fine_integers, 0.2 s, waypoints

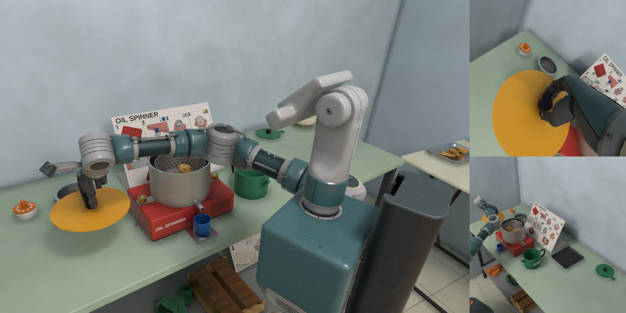R 632 154 951, 0 0 -100, 96 -29 0, 24, tips 15 27 124, 24 67 125, 6 66 126, -9 41 57, -21 41 52. Base. Camera -97 503 1488, 52 -72 -46, -79 -60 6
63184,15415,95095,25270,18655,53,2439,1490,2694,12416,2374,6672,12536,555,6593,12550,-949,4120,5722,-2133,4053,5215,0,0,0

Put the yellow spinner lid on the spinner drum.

62964,12532,99989,25272,18639,-108,1048,1593,4303,11999,2266,5842,12328,542,5798,12280,-958,4088,5768,-2084,4016,5278,-7,38,6
